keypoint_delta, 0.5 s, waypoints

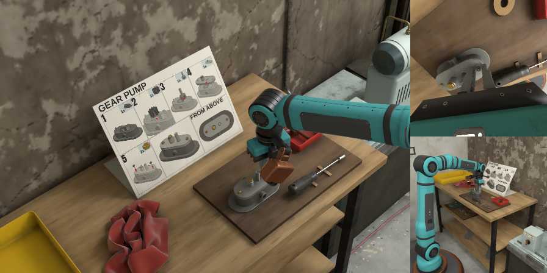R 103 1110 1029, 0 100 0, 90 0 43, 16. Camera 1190, -5 69 73, 100 7 0

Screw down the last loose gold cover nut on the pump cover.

R500500500515501506486501492
